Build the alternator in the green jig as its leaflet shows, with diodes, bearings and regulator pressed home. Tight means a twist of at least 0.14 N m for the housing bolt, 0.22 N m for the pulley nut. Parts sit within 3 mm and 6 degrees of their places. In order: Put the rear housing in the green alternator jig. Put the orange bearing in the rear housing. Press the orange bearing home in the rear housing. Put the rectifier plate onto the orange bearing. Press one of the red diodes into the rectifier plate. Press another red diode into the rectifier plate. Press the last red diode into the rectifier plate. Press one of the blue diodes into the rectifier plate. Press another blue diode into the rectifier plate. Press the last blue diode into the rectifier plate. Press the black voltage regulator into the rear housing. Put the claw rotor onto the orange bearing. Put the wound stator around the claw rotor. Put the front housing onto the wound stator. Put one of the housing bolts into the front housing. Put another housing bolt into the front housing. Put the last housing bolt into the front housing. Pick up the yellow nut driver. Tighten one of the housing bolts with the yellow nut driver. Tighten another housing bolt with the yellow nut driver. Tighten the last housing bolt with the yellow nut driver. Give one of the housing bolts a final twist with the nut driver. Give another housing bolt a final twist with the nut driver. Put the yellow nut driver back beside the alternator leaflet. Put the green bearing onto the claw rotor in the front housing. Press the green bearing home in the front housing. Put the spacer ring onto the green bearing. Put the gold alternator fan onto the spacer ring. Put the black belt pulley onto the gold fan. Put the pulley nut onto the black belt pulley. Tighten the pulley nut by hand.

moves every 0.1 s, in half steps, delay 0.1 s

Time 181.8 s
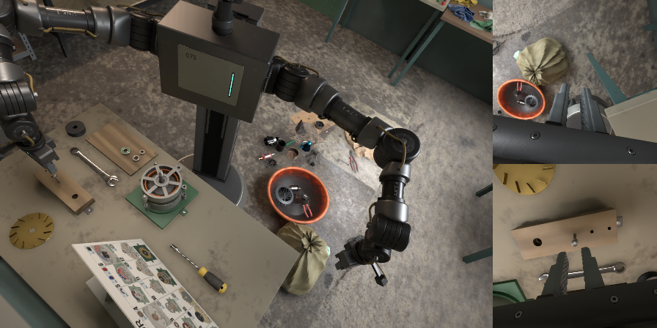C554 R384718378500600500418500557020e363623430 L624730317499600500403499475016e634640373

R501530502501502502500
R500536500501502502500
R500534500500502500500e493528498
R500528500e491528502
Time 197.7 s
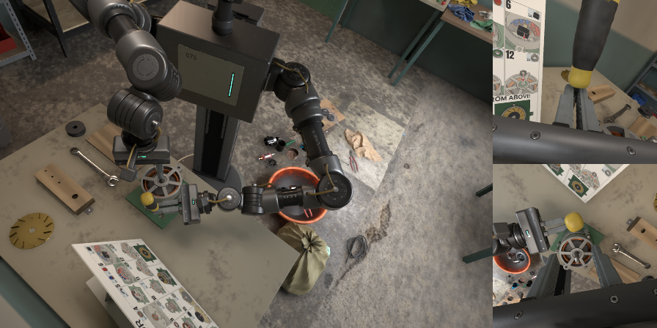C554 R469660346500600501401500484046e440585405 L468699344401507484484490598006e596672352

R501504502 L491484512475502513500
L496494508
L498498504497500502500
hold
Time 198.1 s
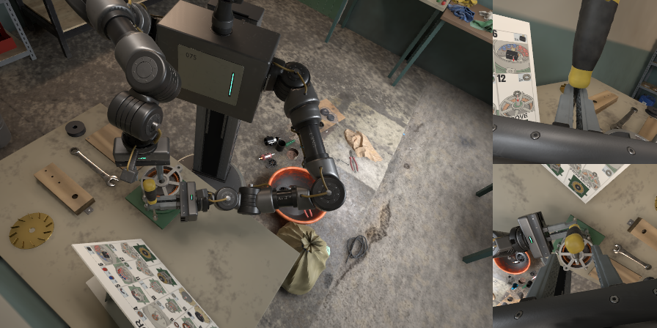C554 R469661346500600500401500484046e440585405 L467696346401500485485500599006e594675353

L500500500
hold
R501504502
R500512500
R498524501
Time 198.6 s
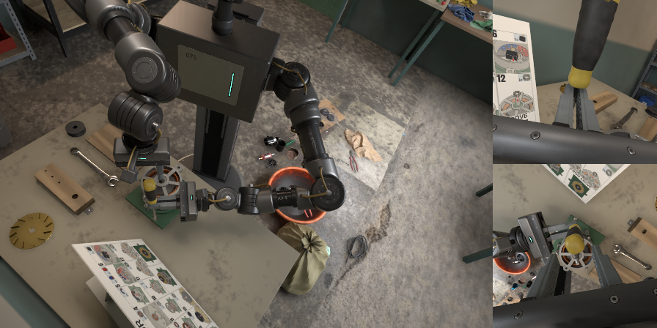C554 R469662346500600501401500484046e440586405 L467697346401500485485500599006e594675353

R497536500
R498540501
R500534500
R500528500
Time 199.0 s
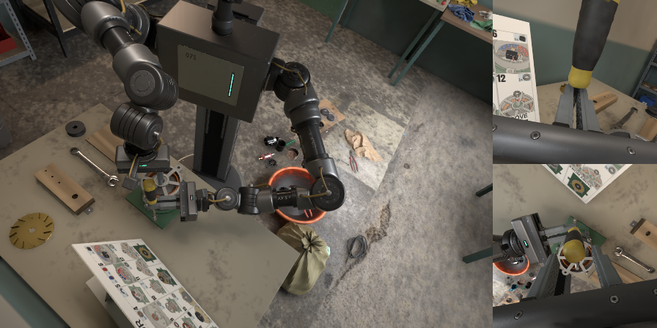C554 R469670346500600501401500485046e437589402 L467697345401500485485500599006e595675353

R501532502
R501538502
R500542500
R500538500
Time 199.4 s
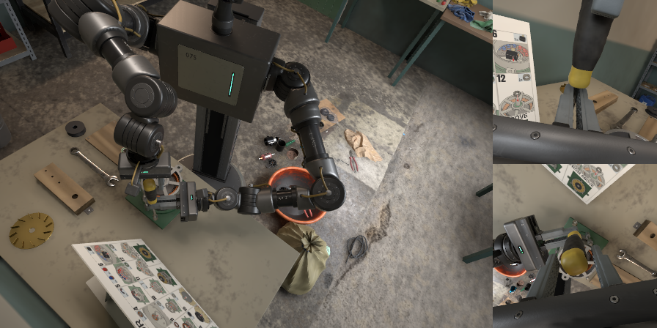C554 R469677346500600501401500484046e435593399 L467697345401500485485500599006e595675353

R500526500
R498514501
R498506501
hold
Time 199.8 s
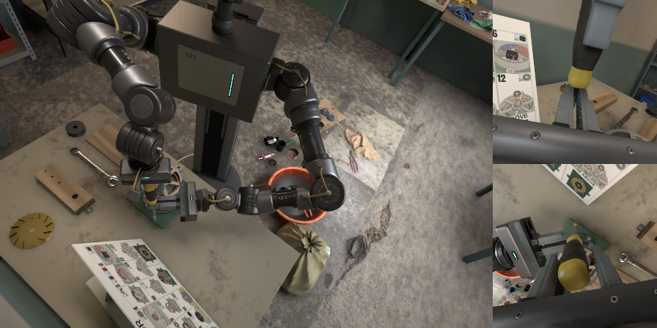C554 R469680346500600500401500484046e434595398 L467697345401500485485500599006e594675353

hold
R500500500500500500460
R500498500500500500460
R501498502500500500460
R501500502500500500467
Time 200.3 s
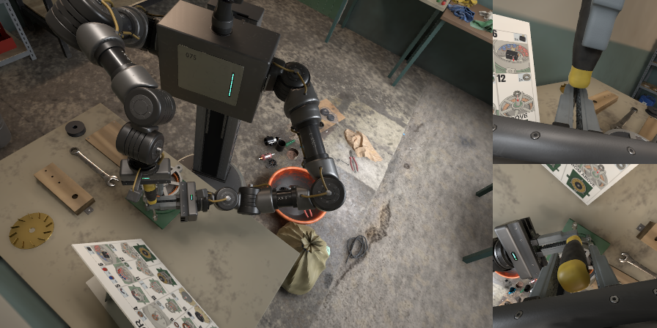C554 R469680346500600500401500485029e434595398 L467697345401500485485500599006e594675353

hold
hold
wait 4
L500498500500500500518
hold
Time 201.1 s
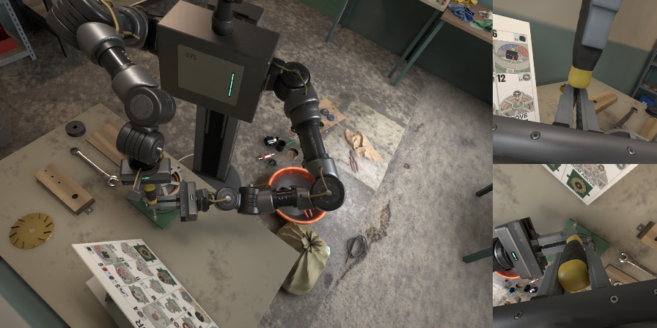C554 R469681346500600500401500485029e434595398 L467697345401500485485500599008e595675353

hold
hold
L504502502
L512500503
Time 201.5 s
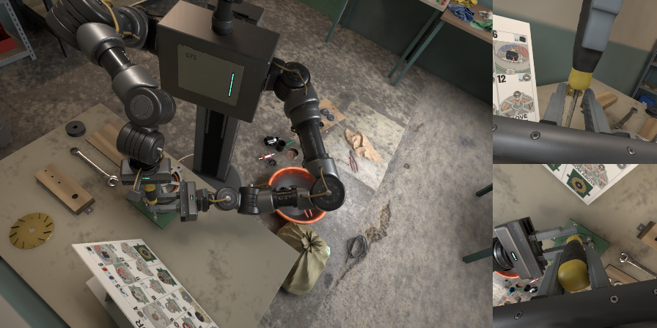C554 R469681346500600501401500484029e434595398 L467696345401500485485500599024e595675353

L531500505
L549500509
L557500510
L556500509
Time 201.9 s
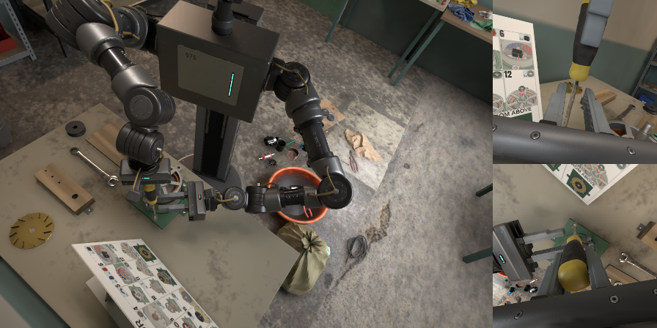C554 R469681346500600501401500484029e434595398 L477697347401500485485500599024e603674356

R498498501 L546500509
L535500507
L522498503
L511498502
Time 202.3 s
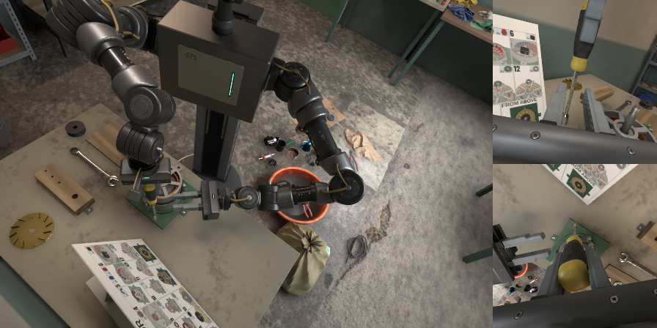C554 R469681346500600501401500484029e433595398 L484697348401500485485500599024e611673359

hold
L500500500
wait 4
R498498501500496500500
R498494504500486500500
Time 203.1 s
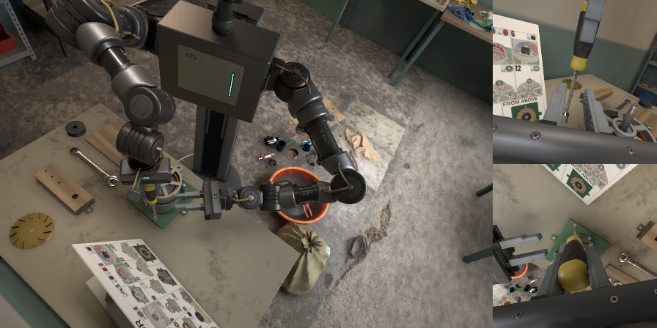C554 R469681346500600501401500484029e433595398 L484696348401500485485500599024e611673359

R493488508500468500500
R488482514500446500500
R484476519499428498500
R482472523499414498500
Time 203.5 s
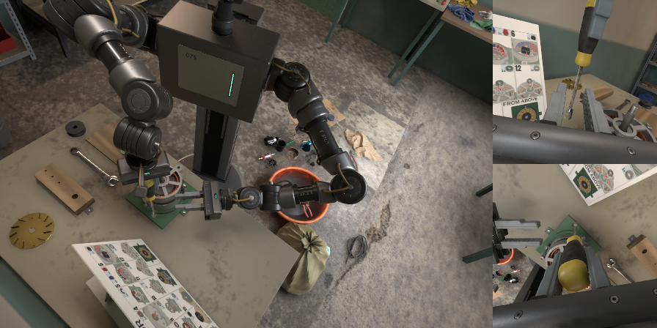C554 R467678348500600500413500451029e432591401 L484697348401500485485500599024e611673359

R481468524500406500500
R481468524500404500500
R481470524500404500500
R478470524500404500500
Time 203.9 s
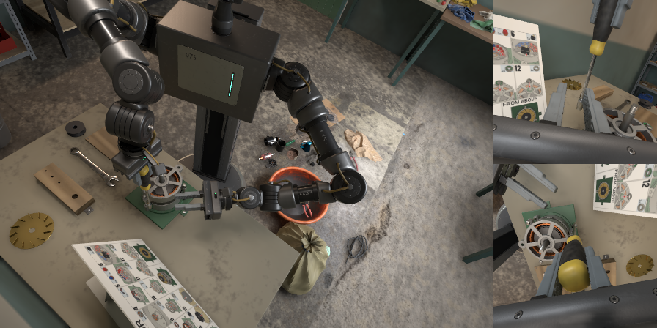C554 R463671353500600500463500407029e430582408 L484696348401500485485500599024e611673359

R481472521500412500500
R484478519500428500500e487482522
R489488513500448500500e485492511 Le498494497
R493498508500468500500e491498504
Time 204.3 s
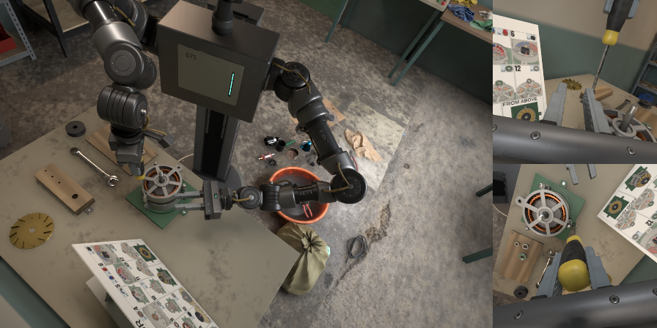C554 R460667357500600500515500401029e428578413 L484696348401500485485500599024e611672359

R497504502500484500500
R498508501
hold
R501502502
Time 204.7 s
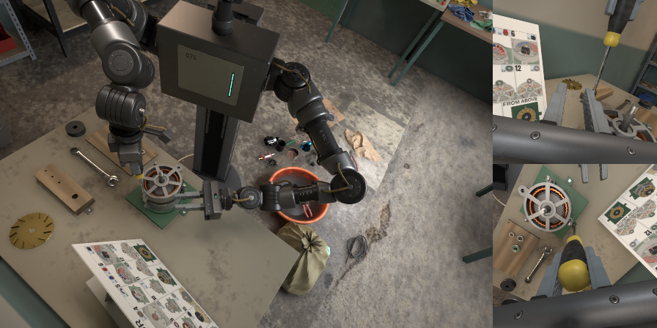C554 R459668357500600500522500403029e427578413 L484696348401500485485500599024e611672359

hold
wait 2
R500502503
R498504507
R497508512498500501500
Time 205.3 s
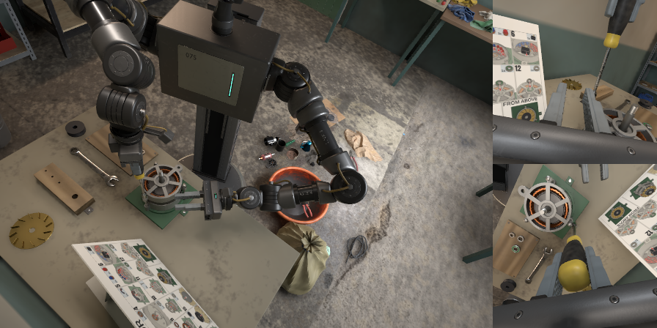C554 R459669358500600500522500403029e427578413 L484697348401500485485500599024e611672359

R496510515
R496512515
R497510512
R499508508
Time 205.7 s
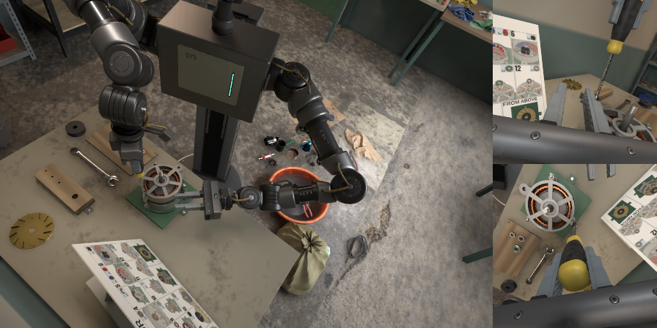C554 R458671361500600499522499403029e425578414 L484696348401500485485500599024e611672359

R500506503
R498504501
R498504501
hold
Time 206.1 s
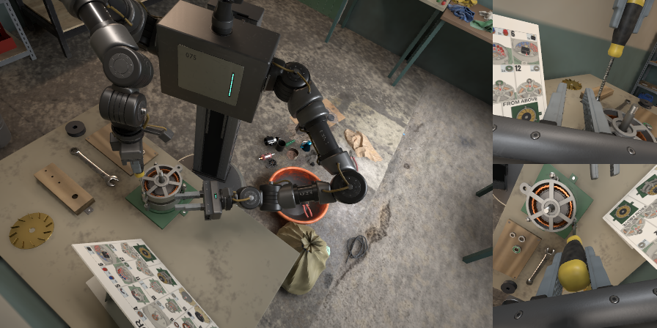C554 R458673361500600499522499403029e424579414 L484696348401500485485500599024e611672359

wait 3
R500500500
R500504500
R500506500
R500508500
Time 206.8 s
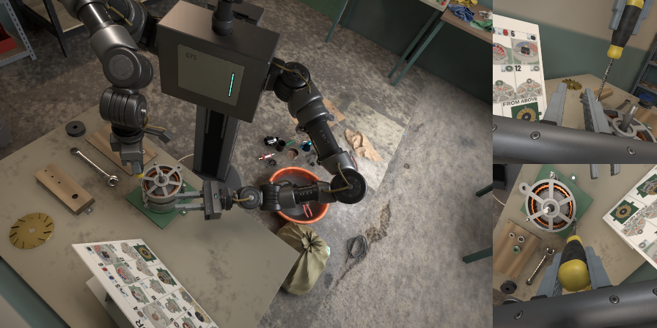C554 R458674361500600499522499403029e424579413 L484696348401500485485500599024e611672359

R501508502
hold
R500500500
hold
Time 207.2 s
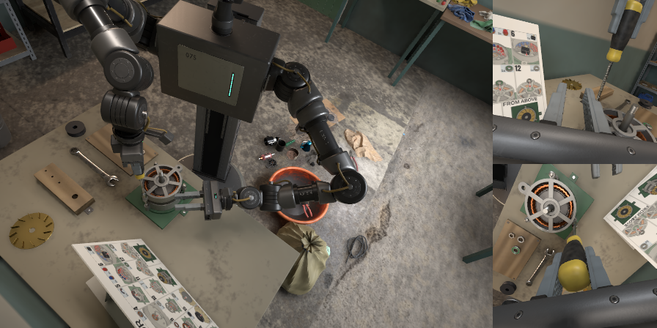C554 R458675361499600500522500403029e424580413 L484696348401500485485500599024e611672359

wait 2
R500500500500546500500
R501500502500594500500
R501500502500618500500
R498500501500620500500
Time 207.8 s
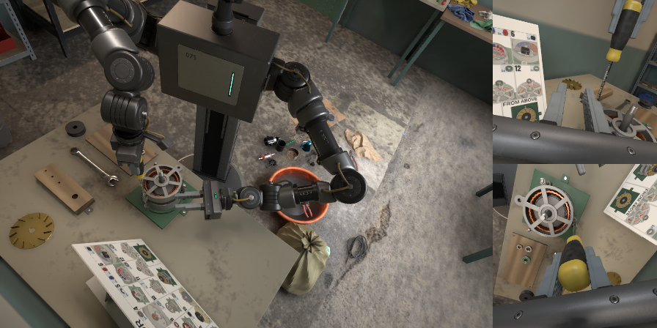C554 R458675361499600500480500402029e422582411 L484696348401500485485500599024e611672359

R498500501499622498500e485516489
R498500501499620498500
R500500500500620500500
R500500500500620500500
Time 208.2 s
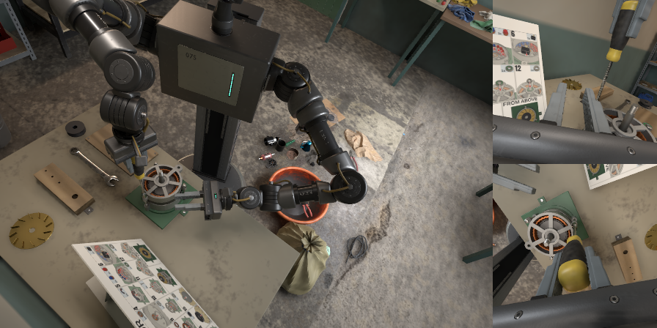C554 R458675362500600500413500451029e418586408 L484696348401500485485500599024e611672359

R500500500500620500500
R500500500500620500500
R500500500500620500500e490516490
R500500500500620500500
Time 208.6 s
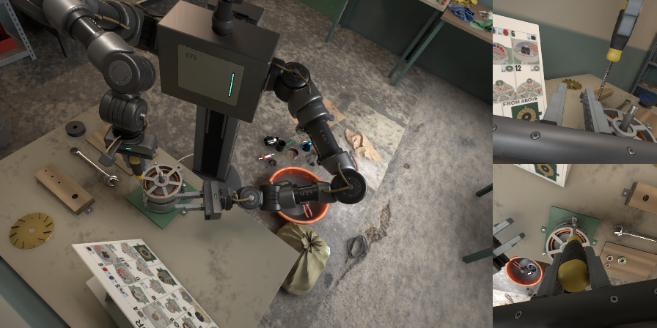C554 R458675362500600501406500534029e415591405 L484696348401500485485500599024e611672359

R500500500500620500500e499504498
R500500500500620500500
R500500500500620500500e501496502
R500500500500620500500
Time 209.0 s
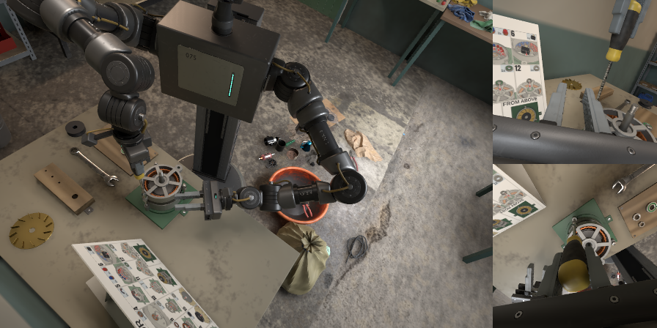C554 R458675362501600500465500594029e414592405 L484697348401500485485500599024e611672359

R500500500500620500500e499502498
R500500500501618502500e504496502
R500500500500620500500
R500500500500620500500e501496502
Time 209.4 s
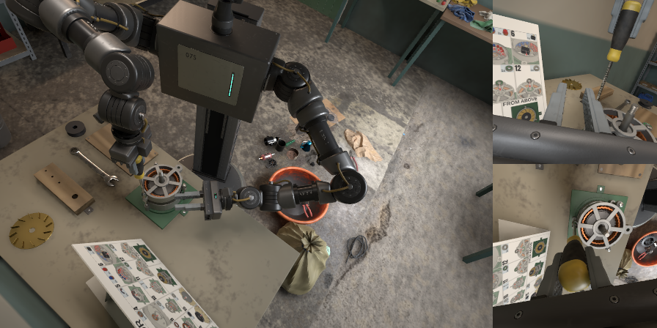C554 R458675361501600500548500588029e413592405 L484696348401500485485500599024e611672359

R498500501500620500500
R498498501500612500500e500504497
R500498500500572500500
R500498500500528500500
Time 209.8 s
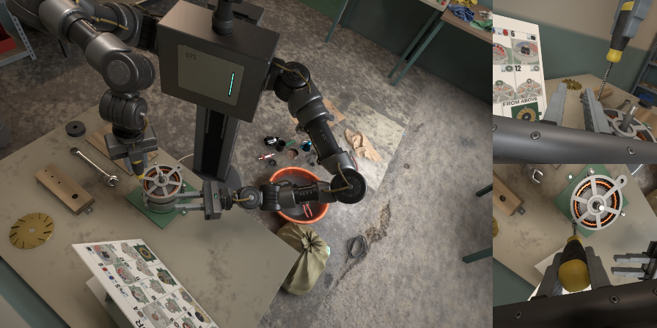C554 R458675361501600499597500523029e413593404 L484697348401500485485500599024e611672359

hold
hold
R500494500500500500500
R500490500
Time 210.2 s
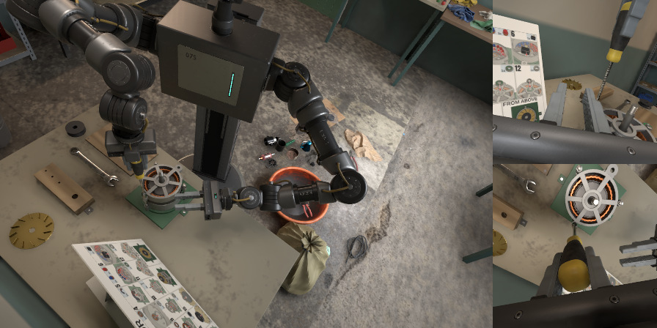C554 R458675361500600499598500521029e413593404 L484696348401500485485500599024e611672359

R500488500
R500488503500492500500
R501492502500452500500
R500496500500406500500e510482510
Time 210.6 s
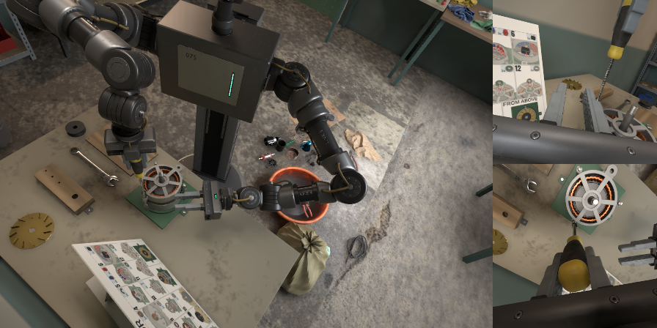C554 R458673361501600499596500526029e414591405 L484696348401500485485500599024e611672359

R500500500500382500500
R500500500500376500500
R498500501498376501500e515478514
R498498501498376501500
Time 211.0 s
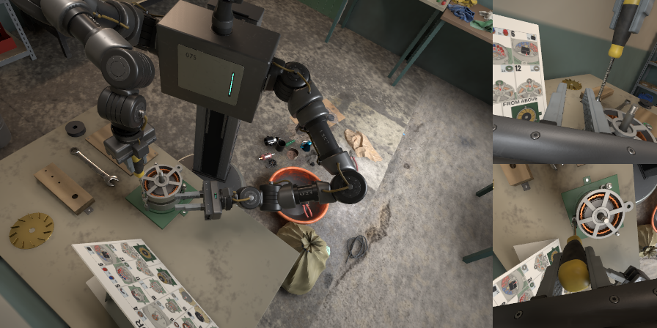C554 R458673361501600500546499589029e416587408 L484697348401500485485500599024e611672359

R500498503500376500500
R501498502500378500500e519478513
R500498500500378500500
R500498500498376501500
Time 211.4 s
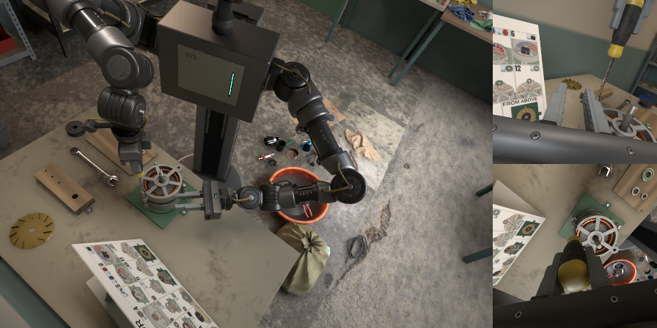C554 R458673362501600501460500592029e420583411 L484696348401500485485500599024e611672359

R501500502500376500500e523480515
R498498501500378500500
R498498501500378500500
R500498500500376500500e511492505
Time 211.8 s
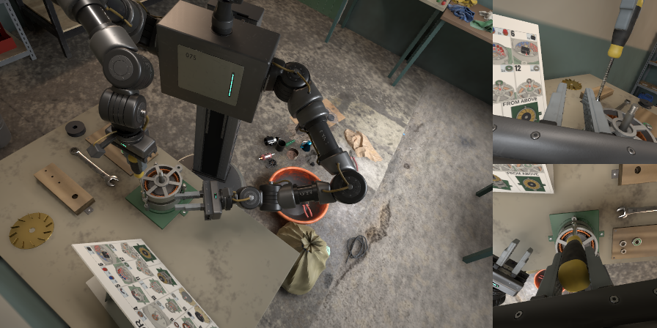C554 R458672362500600501401500517029e424579413 L484696348401500485485500599024e611672359

R500500500500376500500e502500499
R499498498500376500500
R498500501500376500500e498500501
R500498503500378500500e497502500
